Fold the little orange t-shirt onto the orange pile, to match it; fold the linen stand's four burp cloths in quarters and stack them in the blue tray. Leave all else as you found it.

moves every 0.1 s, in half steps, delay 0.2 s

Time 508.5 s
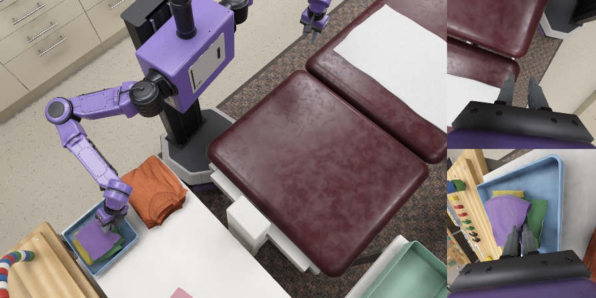C567 R387806298459583462560556557020e358747385 L580780486501600500420501560030e537739557

R522494521503500497503
R529494528504500496500
R532490530504500496500
R525480524510500490500
R517466517515500484500
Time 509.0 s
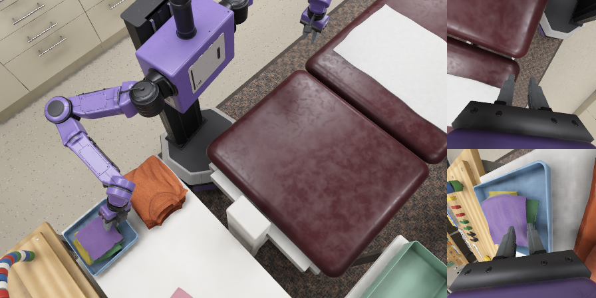C567 R391804302461584463561554558026e358746385 L580780486501600500420501560030e537739557

R512458511519502480500
R509454508521502481503e499496499
R496450496525502482500e502490480
R484446482529502484500e505480463
R475444471531502485500e507468449
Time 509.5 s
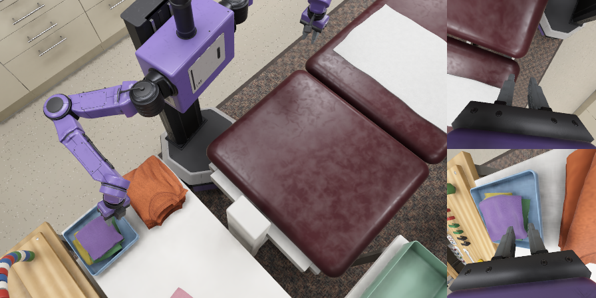C567 R394796305472593475567538564029e358745385 L579780486501600500420500560030e537738557

R474442467532502487503
R472442465532502487500
R472442465532504487500
R474440467532502487500
R475444468529502487500
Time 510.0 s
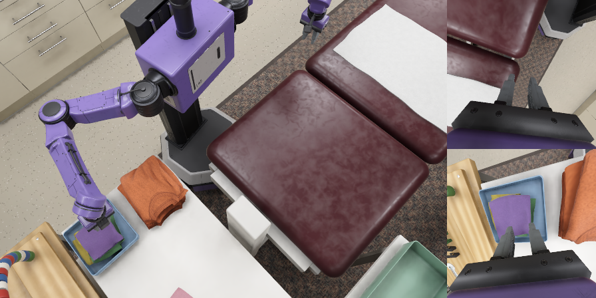C567 R388783298482598498571514569032e360737374 L579780486501600500420501560030e537738557

R483460478520502491500
R491480489510502496503
hold
hold
hold
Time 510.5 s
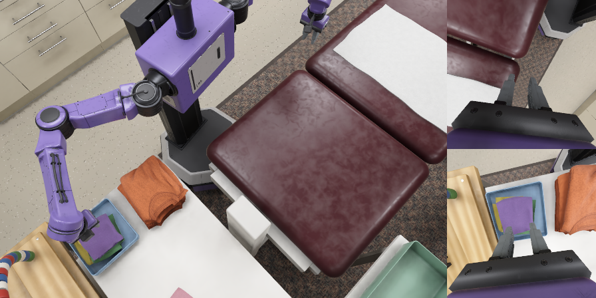C567 R385776294489599512573500569035e364731366 L579780486501600500420501560030e537738557

hold
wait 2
R532504478496498496500
R563508458490494490500
R591510440487492485500
R596512437485492483500
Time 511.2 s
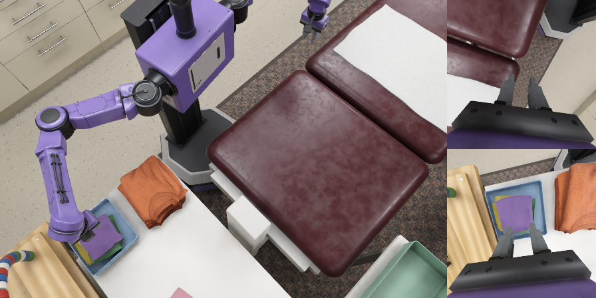C567 R389776291490599510572500569035e365731363 L579780486501600500420501560030e537738557

R598512436484492485500
R596510437484494485500
R598510436484492485500
R599512437483492483500
R600522436484492485500
